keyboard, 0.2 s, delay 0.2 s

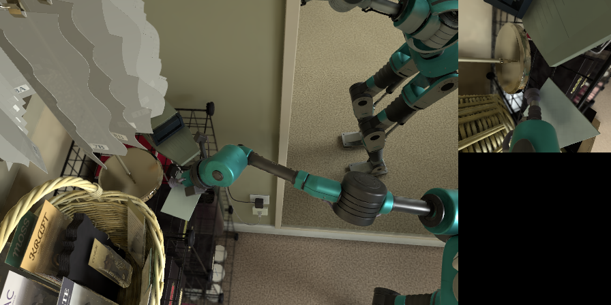R -210 884 432, -76 63 12, 62 67 41, 40. Camera 892, -7 86 50, 100 8 0

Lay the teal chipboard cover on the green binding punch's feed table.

> a11 r3 s13 i3 q3 j3
